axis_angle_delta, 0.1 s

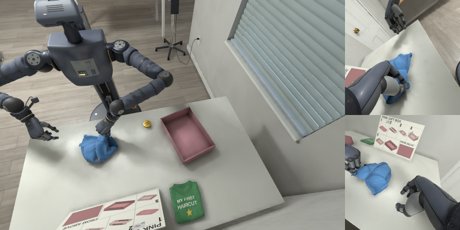R 446 -204 869, -1 42 -91, 100 9 3, 15, tips 14 26 124, 15 68 125, 7 44 74, -10 40 66, -21 39 59. L 475 47 826, 1 -2 -100, -28 96 -2, 0, tips 14 -39 125, 17 -52 126, 6 -45 63, -10 -43 56, -22 -42 51. Base. Camera 955 269 1677, -50 18 -85, 27 96 5

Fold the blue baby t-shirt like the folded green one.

right position: 0.0 0.0 0.0; thumb: 0.0 0.0 0.0; index: 0.0 -0.1 0.0; middle: 0.0 0.0 0.0; ring: 0.0 0.0 0.0; little: 0.0 0.0 0.0
left position: 0.4 2.0 0.2; rotation: 0.02 0.02 -1.00 1.0; gripper: 0.0; thumb: 0.4 -2.2 -0.8; index: 0.4 2.1 -0.9; middle: 0.0 0.0 0.0; ring: 0.0 0.0 0.0; little: 0.1 0.1 0.1
base: 0.0 0.0 0.0
